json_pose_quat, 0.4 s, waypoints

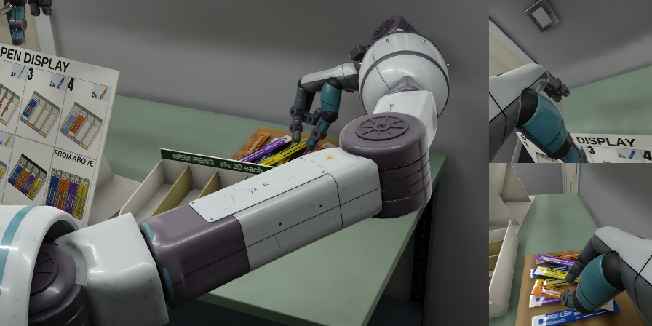R 783 -493 78, -36 34 -87, 71 71 -2, 6, tips 22 38 153, 24 73 155, 8 54 93. L 783 6 321, 0 0 -100, -100 0 0, 119, tips 22 14 152, 30 -130 154, 6 -130 154. Base. Camera -589 -543 852, 85 10 -52, 9 -99 -5
{"right": {"position": [0.783, -0.493, 0.078], "rotation": [0.243, -0.371, -0.892, -0.092], "gripper": 0.006, "thumb": [0.022, 0.038, 0.153], "index": [0.024, 0.073, 0.155], "middle": [0.008, 0.054, 0.093]}, "left": {"position": [0.783, 0.006, 0.321], "rotation": [0.000, -0.707, 0.707, 0.000], "gripper": 0.119, "thumb": [0.022, 0.014, 0.152], "index": [0.030, -0.130, 0.154], "middle": [0.006, -0.130, 0.154]}, "base": [0.000, 0.000, 0.000]}

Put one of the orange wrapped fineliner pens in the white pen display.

{"right": {"position": [0.785, -0.494, 0.062], "gripper": 0.000, "thumb": [0.022, 0.046, 0.154], "index": [0.026, 0.064, 0.156]}}
